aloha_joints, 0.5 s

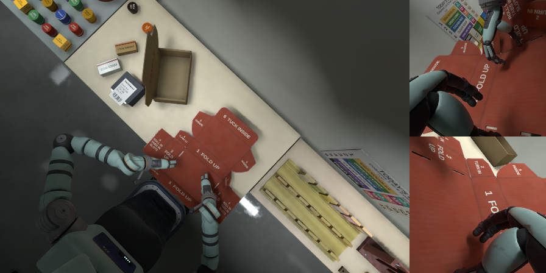R joints 36 28 -30 104 66 -86 23, 492 -77 812, 0 1 -100, 67 75 1, 50, tips 13 8 105, 18 70 105, 3 71 105. L joints 38 57 -45 128 55 -62 48, 442 110 871, 15 -14 -98, -73 66 -21, 49, tips 12 -8 105, 17 -70 106, 3 -70 105. Torso joints 229. Base. Camera 589 11 2084, 5 6 -100, 70 -71 0
[0.666, 0.992, -0.780, 2.235, 0.951, -1.088, 0.844, 0.61, 0.012, -0.008, 0.105, 0.017, -0.070, 0.106, 0.003, -0.070, 0.105, 0.625, 0.485, -0.528, 1.815, 1.154, -1.500, 0.407, 0.62, 0.013, 0.008, 0.105, 0.018, 0.070, 0.105, 0.003, 0.071, 0.105, 0.229, 0.000, 0.000, 0.000]

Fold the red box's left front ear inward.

[0.130, 1.216, -0.632, 2.394, 0.553, -0.372, 0.527, 0.62, 0.012, -0.008, 0.105, 0.017, -0.070, 0.106, 0.003, -0.071, 0.105, 0.603, 0.460, -0.547, 1.738, 1.095, -1.414, 0.330, 0.62, 0.013, 0.009, 0.104, 0.017, 0.070, 0.105, 0.003, 0.070, 0.105, 0.228, 0.000, 0.000, 0.000]
